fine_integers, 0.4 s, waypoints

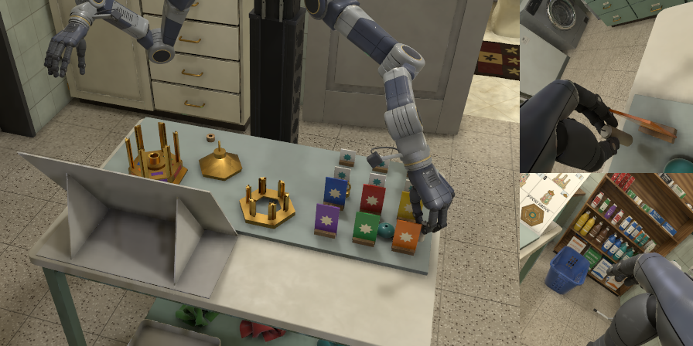R 421 -430 1004, 42 4 -90, 90 9 43, 96, tips 15 -12 123, 21 106 124, 4 106 125, -13 107 122, -28 104 102. L 597 598 919, -5 4 -100, -61 -79 0, 9, tips 15 -36 123, 23 -60 125, 6 -59 125, -10 -40 59, -22 -40 54. Base. Camera 1598 583 1813, -73 -27 -63, -35 94 1
42081,-42990,100424,18847,20834,4682,9600,1496,-1205,12306,2110,10564,12424,396,10633,12532,-1254,10669,12162,-2814,10436,10222,59661,59826,91941,-29473,10096,1000,888,1530,-3607,12312,2343,-6045,12509,622,-5945,12453,-1000,-3996,5892,-2161,-4027,5350,0,0,0

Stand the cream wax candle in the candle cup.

42075,-43014,100414,18858,20836,4701,9600,1492,-1200,12307,2112,10562,12425,393,10631,12533,-1256,10666,12164,-2816,10434,10224,59700,56672,99579,-29102,11061,977,0,1627,-4722,11926,2242,-5187,12216,588,-5435,12255,-1002,-4105,5681,-2170,-4149,5119,-24,15,1
